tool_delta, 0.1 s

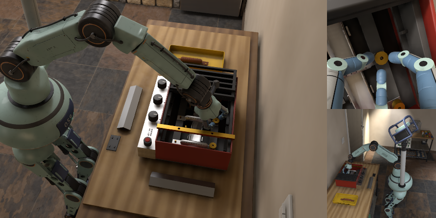R 191 1020 785, 36 91 22, 53 0 -85, 28, tips 0 -22 147, 19 11 146, -19 11 147. Base. Camera 1954, 0 77 63, 100 0 0

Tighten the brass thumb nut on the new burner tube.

R500500508500502489501t500500500i500500500 B500500500
